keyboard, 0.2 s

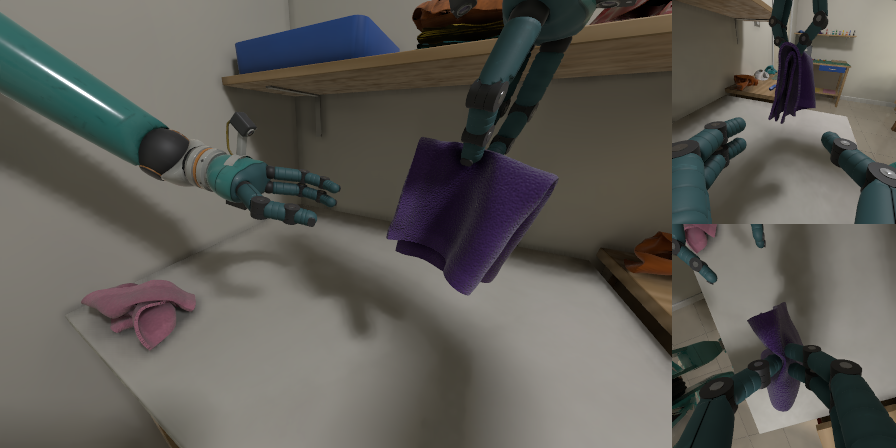R 136 21 226, -18 98 10, 72 6 69, 3, tips 0 -11 145, 12 9 147, -12 11 147. L -24 96 280, 94 23 -24, -25 -1 -97, 78, tips 0 48 145, 12 -47 147, -12 -47 146. Base. Head 26 24. Camera 1073, 0 41 91, 100 0 0

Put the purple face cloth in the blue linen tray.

R> x3 L> d16 f1 s4 e1 x1
